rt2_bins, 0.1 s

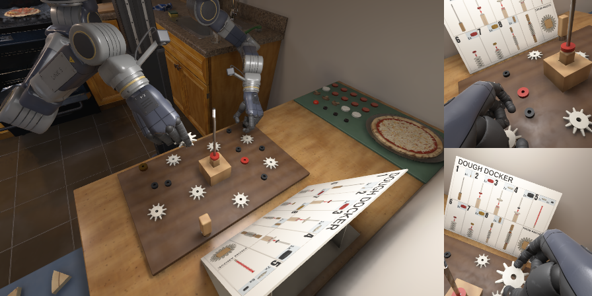R 547 -109 263, 1 38 -93, 100 -2 0, 17, tips 15 24 125, 15 66 126, 7 45 63, -10 43 56, -22 42 51. L 429 160 84, -5 -41 -91, -99 14 0, 25, tips 16 -19 106, 16 -75 108, 6 -44 74, -10 -40 66, -21 -40 59. Base. Camera 878 -225 584, -57 39 -72, 55 84 2

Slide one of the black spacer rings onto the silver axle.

0 123 134 137 128 128 129 251 128 128 128 128 128 128 128 128 128 128 128 128 128 128 128 118 141 125 128 128 128 188 128 128 128 128 128 128 128 128 128 128 128 128 128 128 128 128 128 128
